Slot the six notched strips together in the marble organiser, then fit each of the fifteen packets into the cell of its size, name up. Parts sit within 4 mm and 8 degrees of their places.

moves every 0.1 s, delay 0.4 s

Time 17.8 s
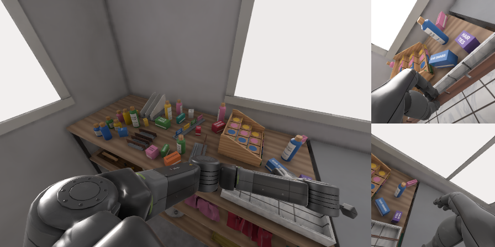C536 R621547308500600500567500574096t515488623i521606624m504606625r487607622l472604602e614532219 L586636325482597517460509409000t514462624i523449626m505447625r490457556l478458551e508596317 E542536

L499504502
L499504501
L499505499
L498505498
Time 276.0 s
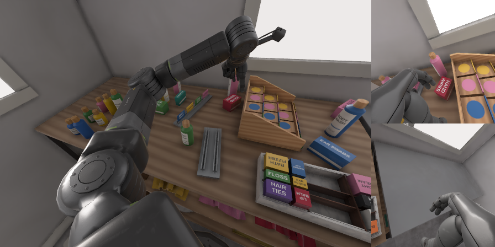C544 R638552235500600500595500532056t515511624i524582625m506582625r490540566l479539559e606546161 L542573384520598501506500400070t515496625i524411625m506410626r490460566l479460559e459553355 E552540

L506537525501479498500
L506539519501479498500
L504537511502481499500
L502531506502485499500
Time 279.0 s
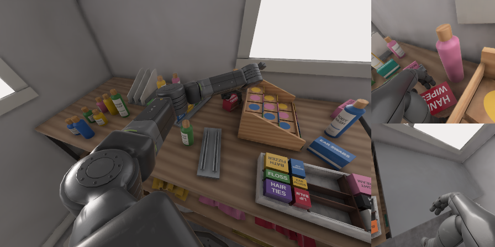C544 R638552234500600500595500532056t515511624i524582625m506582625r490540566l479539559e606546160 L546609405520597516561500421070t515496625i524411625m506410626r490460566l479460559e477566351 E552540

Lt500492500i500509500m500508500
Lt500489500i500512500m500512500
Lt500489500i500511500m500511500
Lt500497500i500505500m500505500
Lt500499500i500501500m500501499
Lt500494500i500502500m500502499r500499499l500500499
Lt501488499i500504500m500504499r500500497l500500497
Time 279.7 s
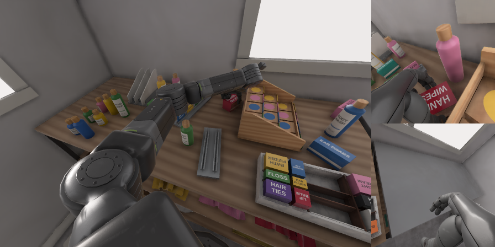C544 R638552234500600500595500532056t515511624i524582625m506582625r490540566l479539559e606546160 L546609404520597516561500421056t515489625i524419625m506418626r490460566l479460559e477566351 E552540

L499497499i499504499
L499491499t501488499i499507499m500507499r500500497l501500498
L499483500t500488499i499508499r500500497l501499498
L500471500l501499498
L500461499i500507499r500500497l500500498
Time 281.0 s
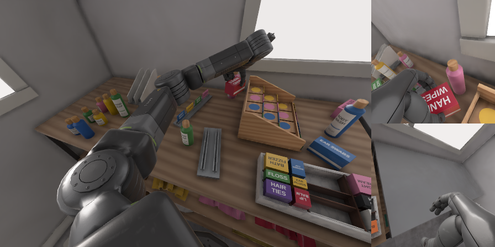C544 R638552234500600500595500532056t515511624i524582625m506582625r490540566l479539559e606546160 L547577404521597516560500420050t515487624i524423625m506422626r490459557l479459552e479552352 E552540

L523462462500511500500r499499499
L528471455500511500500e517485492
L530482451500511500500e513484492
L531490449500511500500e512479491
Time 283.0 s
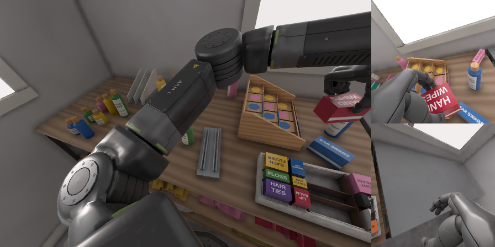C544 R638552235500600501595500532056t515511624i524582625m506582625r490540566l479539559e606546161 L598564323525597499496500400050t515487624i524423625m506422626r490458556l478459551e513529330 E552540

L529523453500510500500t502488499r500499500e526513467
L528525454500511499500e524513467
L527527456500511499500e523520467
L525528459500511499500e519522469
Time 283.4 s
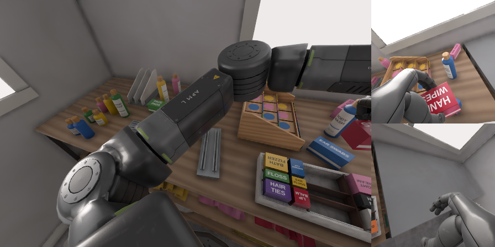C544 R638552235500600500595500532056t515511624i524582625m506582625r490540566l479539559e606546161 L609571307525597496484500401050t515487624i524423625m506422626r490458556l478459551e521532322 E552540

L518531469500509499500e514522477
L510529481500507499500e508517487
L503525492
L500517498500502500500
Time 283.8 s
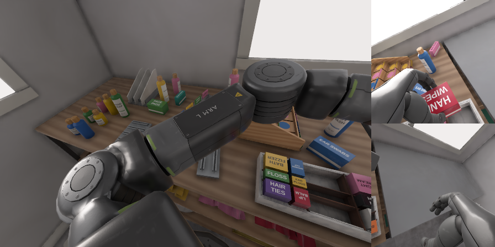C544 R638552235500600501595500532056t515511624i524582625m506582625r490540566l479539559e605546161 L620582289524597493470500405050t516487624i524423625m506422626r490457556l478459551e530538310 E552540

hold
L498502500
L498499500
hold
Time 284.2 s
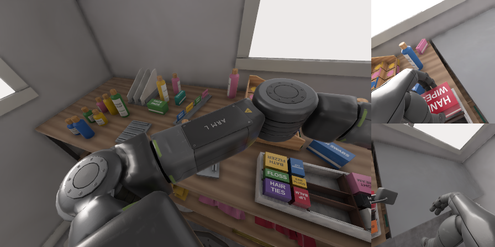C544 R637552235500600501595500532056t515511624i524582625m506582625r490540566l479539559e605546161 L624592282524597491463500407050t516487624i524423625m506423626r490457556l478459551e534545304 E552540

hold
hold
Lt500487499
L498498501
hold
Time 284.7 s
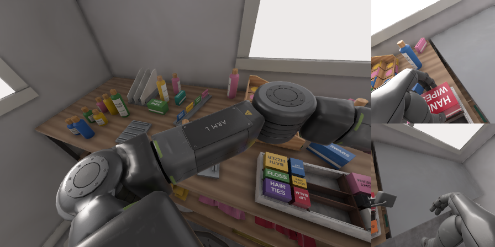C544 R637552235500600501595500532056t515511624i524582625m506582625r490540566l479539559e605546161 L624594282523597491462500408050t516487624i524423625m506423626r490457556l478459551e534546304 E552540

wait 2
L498499501
L499501501
L499503501
L499505500
L499505500
L499505500
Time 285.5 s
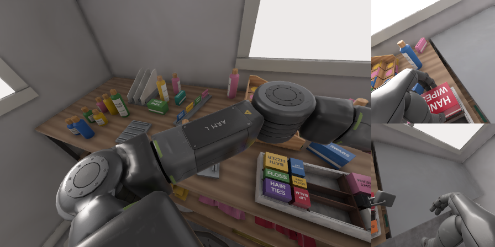C544 R637552235500600501595500532056t515511624i524582625m506582625r490540566l479539559e605546161 L624594282523597491462500408050t516487625i524423625m506422626r490457556l478459551e534546304 E552540

L498504501
L498504500
L498504500
L499505500
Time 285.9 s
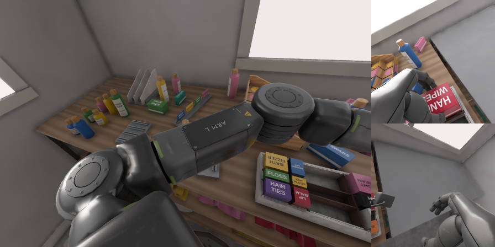C544 R637552235500600501595500532056t515511624i524582625m506582625r490540566l479539559e605546161 L624596283523597491462500407050t516487625i524423625m506422626r490457556l478459551e534547304 E552540

L499505500
L499505500
L498504500
L498504501e500509499
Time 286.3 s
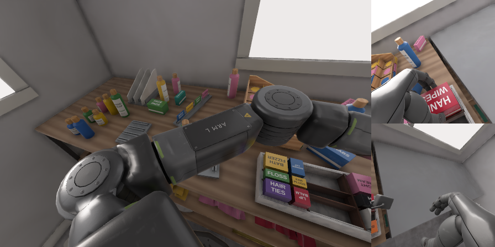C544 R637552235500600501595500532056t515511624i524582625m506582625r490540566l479539559e605546161 L624598283523597491462500408050t516487625i524423625m506422626r490457556l478459551e534549304 E552540

L498504501e500512499
L498505500
L499505500
L499505500
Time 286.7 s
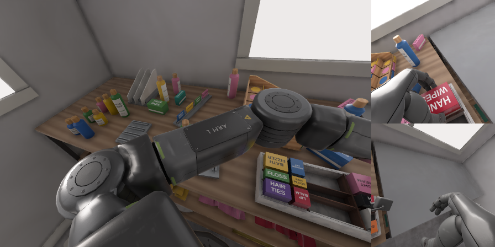C544 R637552235500600501595500532056t515511624i524582625m506582625r490540566l479539559e605546161 L624601283523597491462500408050t516487625i524423625m506422626r490457556l478459551e534550304 E552540

L499504500
L498502500
hold
hold
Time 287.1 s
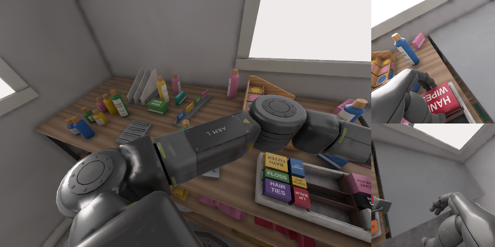C544 R638552235500600501595500532056t515511624i524582625m506582625r490540566l479539559e606546161 L624603283523597491462500407050t516487625i524423625m506422626r490457556l478459551e534554304 E552540

Lt500490499i499504500m500504499
Lt500497500i500501500m500502500
Lt500501500i500499500m500499500
L499498500t500501500i500499500m500499500
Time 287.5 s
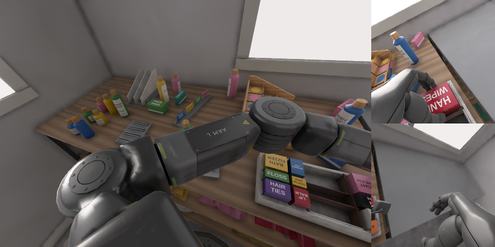C544 R638552235500600501595500532056t515511624i524582625m506582625r490540566l479539559e606546161 L624605283523597491462500408050t515487624i524422625m506422626r490457556l478459551e534555304 E552540

Lt500501500i500498500m500498500
L499496500t500502500i500498500m500498500
L498487500t500505500i500494500m500493500r500501501l500501501
L497476502t500510500i500489500m500489500r500500503l501502503
L490468508t500513500i500485500m500485500r500501504l501502505
L482466517500500501500t500515499i500483500m500484500
L470470529500501502500i500491500m500488499r500503504e481481536
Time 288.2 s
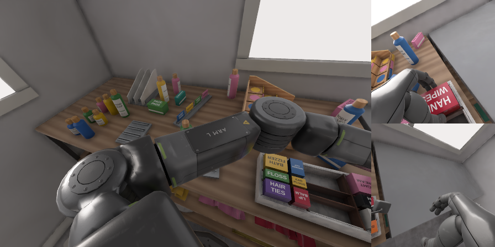C544 R638552235500600501595500532056t515511624i524582625m506582625r490540566l479539559e605546161 L624605283523597491462500408055t515490625i524420625m506420626r490457556l478459551e534555304 E552540

L462476537500501502500i500495499r500502504l500500502
L456482542501501502500
L455485542501501502500r500500502l500500502
L455487543501501503500r500500502e462493542
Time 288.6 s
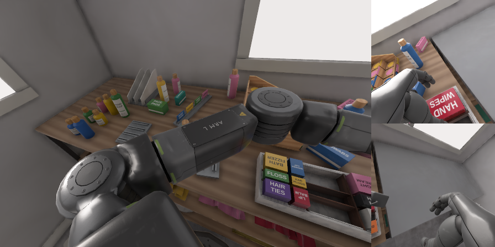C544 R638552235500600501595500532056t515511624i524582625m506582625r490540566l479539559e605546161 L621595285523597491462500408087t515505625i524402626m506403626r490458560l479461555e532550309 E552540

L455488543501501503500l501500502e459492539
L455489543501501503500e457493536
L455489543e455495533
L455491543500501502500
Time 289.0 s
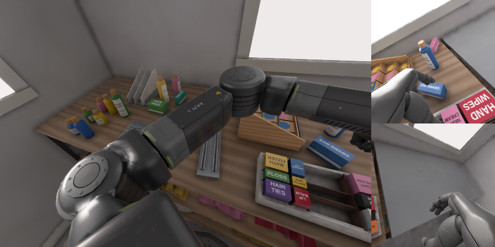C544 R638552235500600501595500532056t515511624i524582625m506582625r490540566l479539559e606546161 L604586302520598492461500408096t515510624i524401626m506397625r490460565l478461558e517545330 E552540

L455490543501501502500
L454491544501501502500
L455491543501501502500e448498520
L455492543501501502500e448498516
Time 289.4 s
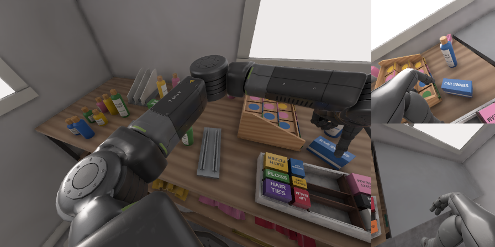C544 R638552235500600501595500532056t515511624i524582625m506582625r490540566l479539559e606546161 L589583316518598492460500409096t515510624i524401626m506397625r490460566l479461559e504543340 E552540

L454492544501501503500e446499513
L454494544e446503510
L455494543500501502500e447502506
L455495543501501502500
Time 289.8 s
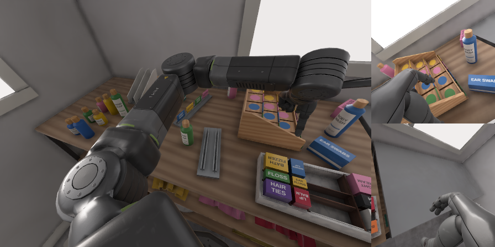C544 R638552234500600501595500532056t515511624i524582625m506582625r490540566l479539559e606546161 L573580333516599493458500409096t515510624i524401626m506397625r490460566l479461559e485543350 E552540

L455494543501501502500
L454495543501501502500
L454496544501501502500
L455496543
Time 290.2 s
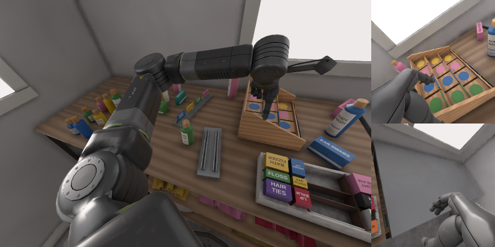C544 R638552234500600500595500532056t515511624i524582625m506582625r490540566l479539559e606546161 L556578349513599494457500410096t515510624i524401626m506397625r490460566l479461559e464543354 E552540

L455497543501500502500
L455498543501500502500
L455499543501501502500
L455500543501501502500
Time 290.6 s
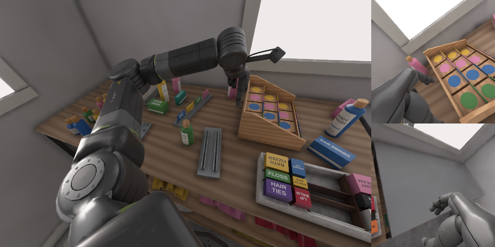C544 R638551234500600501595500532056t515511624i524582625m506582625r490540566l479539559e606546161 L538576366510599495456500410096t515510624i524401626m506397625r490460566l479461559e445545353 E552540

L455501543501501502500
L455503542502501502500
L456505541
L456506541502501502500
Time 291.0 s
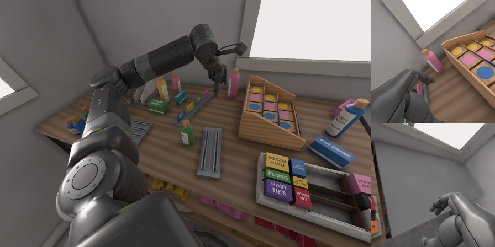C544 R638551235500600500595500532056t515511624i524582625m506582625r490540566l479539559e606546161 L522576383508600496455499411096t515510624i524401626m506397625r490460566l479461559e431548350 E552540

L456509541
L456513541501501502500
L457518540501501502500
L461525537502501502500
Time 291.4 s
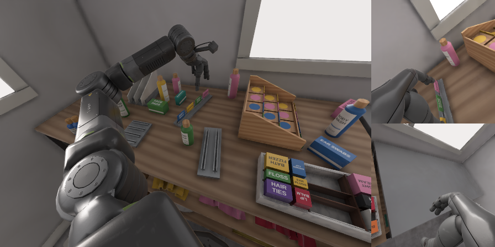C544 R638551235500600500595500532056t515511624i524582625m506582625r490540566l479539559e606546161 L502577402505600497454500411096t515510624i524401626m506397625r490460566l479461559e421550345 E552540

L466531533502501502500
L474534524
L484533514501500502500
L493525506
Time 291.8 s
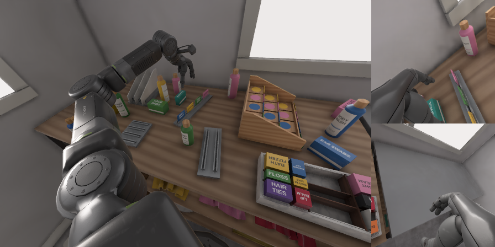C544 R638551235500600500595500532056t515511624i524582625m506582625r490540566l479539559e606546161 L488582416503600498453499412096t515510624i524401626m506397625r490460566l479461559e418550344 E552540

L497518502501500501500
L499508500
hold
hold
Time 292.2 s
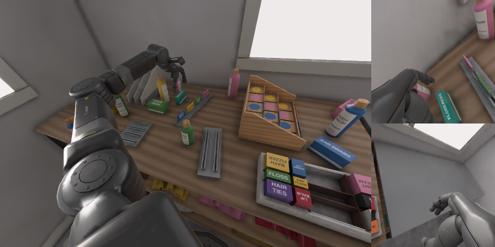C544 R638551235500600500595500532056t515511624i524582625m506582625r490540566l479539559e606546160 L477595426500600499452499412096t515510624i524401626m506397625r490460566l479461559e418552343 E552540

hold
hold
L501498498
L501498497
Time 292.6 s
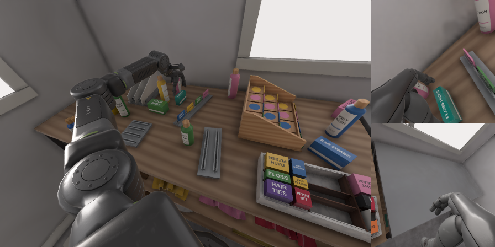C544 R638551235500600500595500532056t515511624i524582625m506582625r490540566l479539559e606546160 L476600427500600500452500412096t515510624i524401626m506397625r490460566l479461559e418552343 E552540

hold
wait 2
L500505499
L500511499
L500516499500501499500
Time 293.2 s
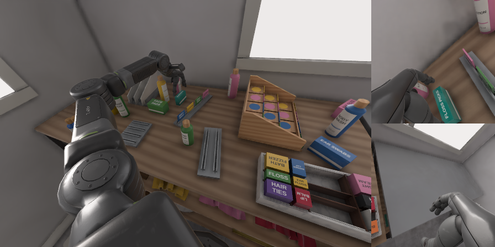C544 R638551235500600500595500532056t515511624i524582625m506582625r490540566l479539559e606546160 L476600427500600500452500412096t515510624i524401626m506397625r490460566l479461559e418552343 E552540

L500514499
L500511499
L500506498
L500502499
hold
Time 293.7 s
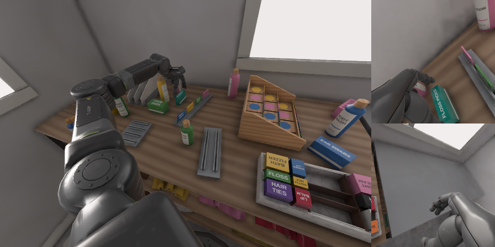C544 R638551235500600500595500532056t515511624i524582625m506582625r490540566l479539559e606546160 L477604427500600500452500412096t515510624i524401626m506397625r490460566l479461559e418553343 E552540

hold
hold
Lt500492501i500500499m500506500
Lt500486501i500506499m500512500
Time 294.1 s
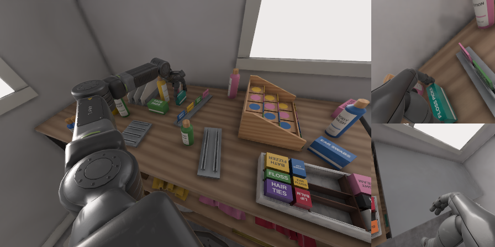C544 R638551235500600500595500532056t515511624i524582625m506582625r490540566l479539559e606546160 L477608427501600500451500413096t515510624i524401626m506397625r490460566l479461559e418553343 E552540

Lm500513500
Lt500502499i500502498m500506500
Lt500498501i500495500m500501501
Lt500491501i500497501m500502500r500499498l500500499
Lt500485501i500501501m500503500r500500497l500500497
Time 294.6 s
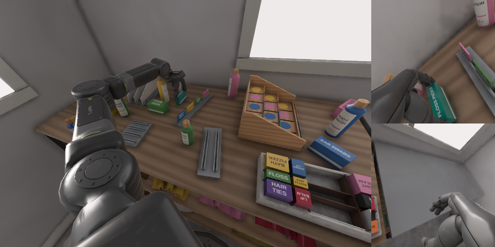C544 R638551235500600500595500532056t515511624i524582625m506582625r490540566l479539559e606546160 L477608427501600500451500413081t515501625i524405627m506405625r490460566l479461559e418553343 E552540

Lt500488501m500506500r500500497
L500494498i500503501m500509500r500500497l501499497
L500487498i500503500r500500497
L501476498501501500500r500500497l501499498
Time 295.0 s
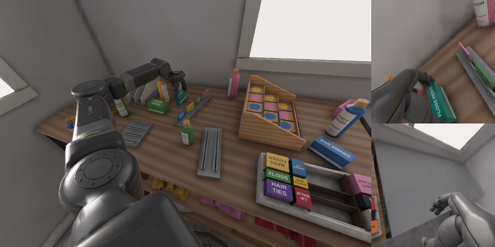C544 R638551235500600500595500532056t515511624i524582625m506582625r490540566l479539559e606546160 L477608427501600500451500413081t516499625i524402626m506405625r490460565l479461559e418553343 E552540

L503465496501504500500r500500497l500500498
L507456491500508500500
L513449485500510500500t499490500r500499497l500500498
L520449477500511500500
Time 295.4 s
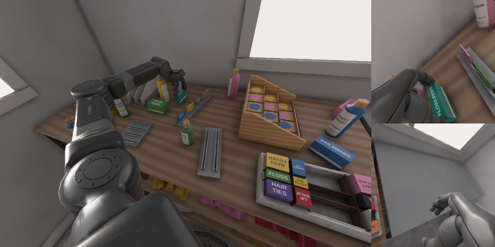C544 R638551235500600500595500532056t515511624i524582625m506582625r490540566l479539559e606546160 L477605427500600500451500413078t516498625i524404627m506406625r490460561l479460555e418553343 E552540

L527452470500511500500
L532460464500511501500r500499499l500499499
L536466460500512500500
L538473458500512500500
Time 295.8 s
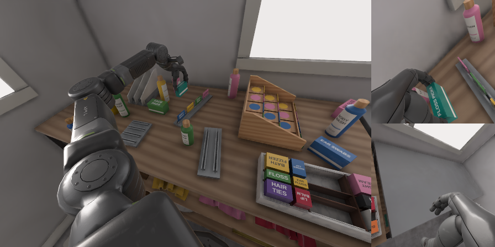C544 R638551235500600500595500532056t515511624i524582625m506582625r490540566l479539559e607546160 L480589423501600500443501418078t515498625i524405626m506406625r490460558l479460553e417552343 E552540

L539477456499511500500r499499499l500499499
L540481456499510500500
L541484455499511500500e512495507
L541487454500511500500
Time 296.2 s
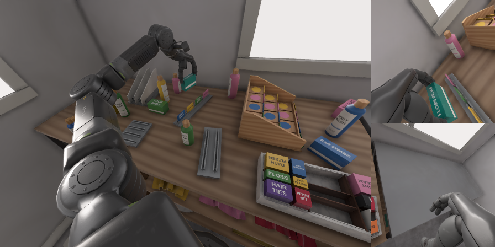C544 R638551235500600500595500532056t515511624i524582625m506582625r490540566l479539559e606546161 L492575410500600501431501428078t515498625i524405626m506406625r490459557l478459552e419550344 E552540

L541488454500511500500
L541491454500510500500
L541492454500510500500
L541494454500510500500
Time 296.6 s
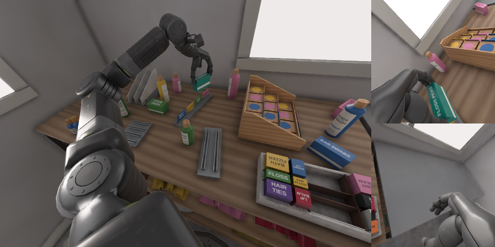C544 R638551235500600500595500532056t515511624i524582625m506582625r490540566l479539559e606546161 L507568393500600500421500438078t515498625i524405626m506406625r490458556l478458551e423549346 E552540

L542494454500511499500e529494509
L541496454499511500500
L541496453499511500500
L541497453500510500500
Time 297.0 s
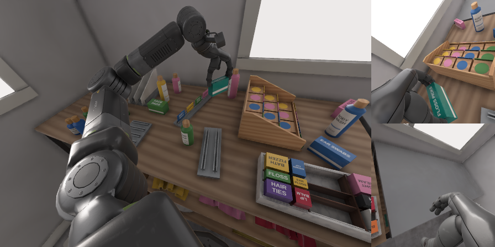C544 R638551235500600500595500532056t515511624i524582625m506582625r490540566l479539559e606546161 L523565376500600501414500449078t515498625i524405626m506406625r490458556l478458551e431548349 E552540

L541498454500510499500
L541500454500510499500
L541500454500510500500e544493501
L541501454500511500500e544493499
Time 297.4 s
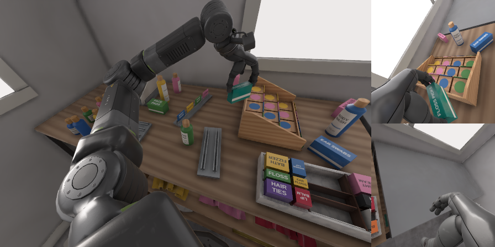C544 R638551234500600500595500532056t515511624i524582625m506582625r490540566l479539559e606546161 L539564359499600500407499462078t515498625i524405626m506406625r490458556l478458551e442546353 E552540

L541501455500511500500e546493496
L540503455499510499500
L540503455500510499500
L541504454500510499500
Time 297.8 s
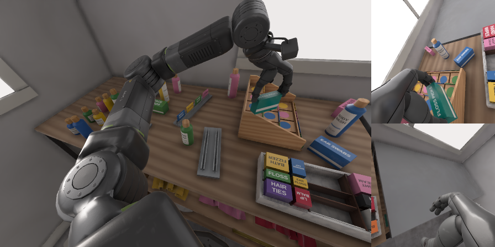C544 R638551234500600500595500532056t515511624i524582625m506582625r490540566l479539559e606546161 L555564341499600500403499475078t515498625i524405626m506406625r490458556l478458551e458544354 E552540

L541505454500511500500
L541505455500510500500e546498483
L540506454500511500500e545497480
L540507454500510499500
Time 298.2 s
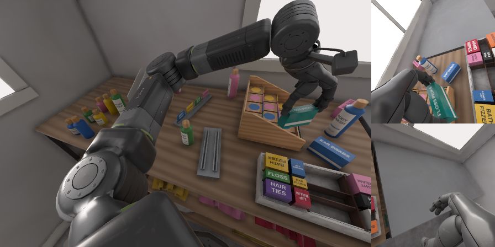C544 R638552235500600500595500532056t515511624i524582625m506582625r490540566l479539559e606546161 L571566324500600500401500489078t515498625i524405626m506406625r490458556l478458551e476543352 E552540

L540508455500511499500
L540510456500510499500t501490501r500499500
L539511456500511499500
L538514456500511499500
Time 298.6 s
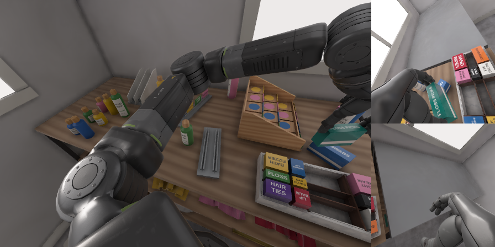C544 R638552234500600500595500532056t515511624i524582625m506582625r490540566l479539559e606546161 L587568307499600500400499503078t515498625i524405626m506406625r490458556l478458551e494542346 E552540

L538515457500511499500e538506463
L537520459499511499500e535508462
L535526461499512499500e532511461
L527532469500511500500e524509467
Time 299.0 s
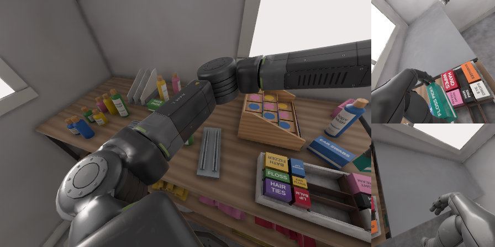C544 R638552234500600500595500532056t515511624i524582625m506582625r490540566l479539559e606546161 L604573288499600501402499519078t516498625i524404626m506406625r490457556l478458551e515544331 E552540

L516533480500508499500e514504480
L507530491500505499500t499490500m500508499e505502492
L501523498
L499513500
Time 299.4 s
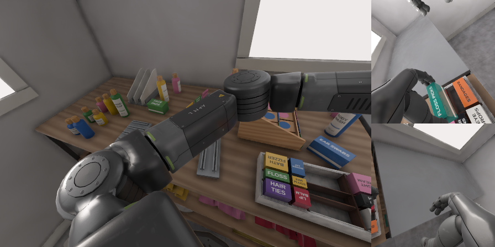C544 R638551235500600501595500532056t515511624i524582625m506582625r490540566l479539559e605546161 L617581274499600500405499532078t516498625i524404626m506406625r490457556l478458551e525546321 E552540

L498505501
hold
hold
hold
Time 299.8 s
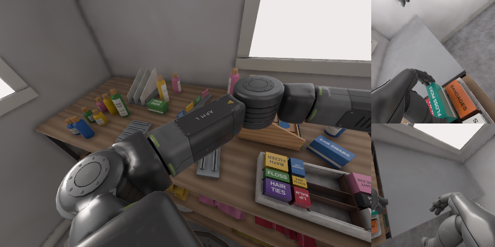C544 R637551235500600500595500532056t515511624i524582625m506582625r490540566l479539559e605546161 L620592270500600500407500538078t516498625i524405626m506406625r490457556l478458551e528548315 E552540

hold
hold
L498499501
L497499501
L497499501
L498499501
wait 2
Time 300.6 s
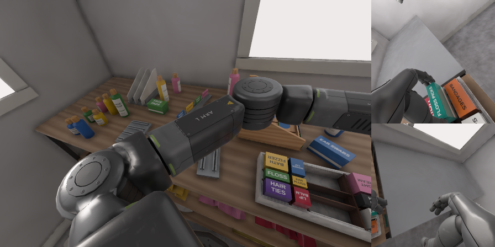C544 R637551235500600501595500532056t515511624i524582625m506582625r490540566l479539559e605546161 L620593271500600500407500538078t516498625i524405626m506406625r490457556l478458551e528549316 E552540

hold
L498500500500501500500
L497502500500502499500
L496504500500502499500
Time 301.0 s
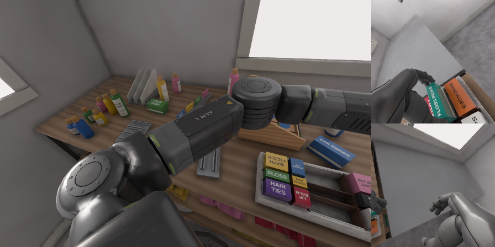C544 R637551235500600501595500532056t515511624i524582625m506582625r490540566l479539559e605546161 L620593271500600500407500538078t516498625i524405626m506406625r490457556l478458551e528549316 E552540

L497505500t498490501
L498505500
L499505500
L499504500
L498504500
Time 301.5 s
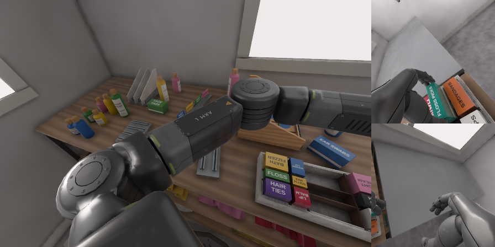C544 R637551235500600501595500532056t515511624i524582625m506582625r490540566l479539559e605546161 L619595271501600500408500539078t516498625i524405626m506406625r490457556l478458551e527550317 E552540

L498504500
L498505500
L499505500t501490501
L499504500
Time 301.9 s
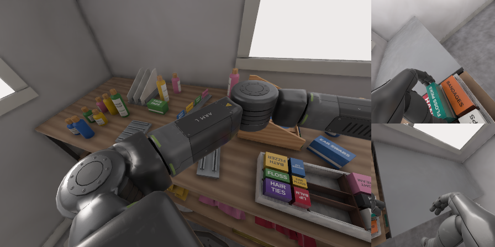C544 R637551235500600501595500532056t515511624i524582625m506582625r490540566l479539559e605546161 L619597271500600500408500539078t514498625i524405626m506406625r490457556l478458551e527551317 E552540

L499502500
hold
hold
L498499500
